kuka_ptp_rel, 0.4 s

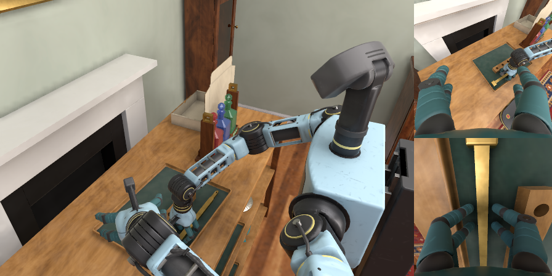R joints 66 3 -91 67 -113 78 -108, 490 41 19, 1 0 -100, 100 -10 1, 30, tips 19 -23 131, 19 23 131, -19 23 131, -19 -23 131. L joints 53 115 -40 127 135 -42 60, 467 301 395, 61 -52 -59, -64 -77 2, 112, tips 19 66 131, 19 -66 131, -19 -66 131, -19 66 131. Torso joints 741. Base. Camera 133 666 937, 33 -75 -58, -91 -42 2

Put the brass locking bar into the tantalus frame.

R: GRIP(16.2)
R: SET_thumb({thumb_x 0.0, thumb_y 8.0, thumb_z 0.0})
R: SET_index({index_x 0.0, index_y -7.8, index_z 0.0})
R: SET_middle({middle_x 0.0, middle_y -7.8, middle_z 0.0})
R: SET_ring({ring_x 0.0, ring_y 7.7, ring_z -0.3})
